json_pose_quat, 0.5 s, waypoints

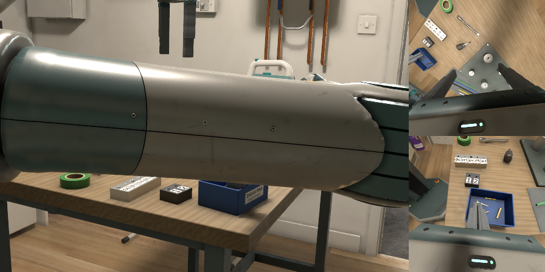R 573 28 21, -28 57 -77, 89 45 0, 2. L 633 386 275, 0 0 -100, 0 100 0, 128. Camera 132 -682 326, 47 85 -22, 88 -48 3
{"right": {"position": [0.573, 0.028, 0.021], "rotation": [0.285, -0.495, -0.801, -0.177], "gripper": 0.002}, "left": {"position": [0.633, 0.386, 0.275], "rotation": [0.001, 0.001, -1.000, 0.001], "gripper": 0.128}}

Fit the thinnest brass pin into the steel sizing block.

{"right": {"position": [0.560, 0.037, 0.089], "rotation": [0.232, -0.464, -0.838, -0.170], "gripper": 0.004}, "left": {"position": [0.633, 0.386, 0.276], "rotation": [0.001, 0.000, -1.000, 0.000]}}
